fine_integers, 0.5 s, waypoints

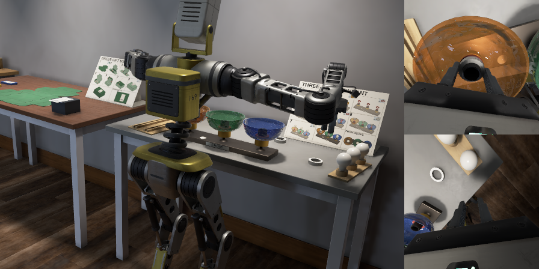R 250 -470 198, 0 0 -100, -60 -80 0, 28. L 332 187 106, 0 0 -100, -47 -88 0, 55. Base. Camera -1179 -831 599, 81 51 -30, 54 -84 5
25002,-47025,19773,-29774,9905,-27,2799,33208,18703,10620,-30453,7627,15,5490,0,0,0

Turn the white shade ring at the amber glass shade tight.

28015,-45683,16846,-30215,8468,-28,7592,33182,18708,11833,-30396,7848,13,6590,-1,0,-1
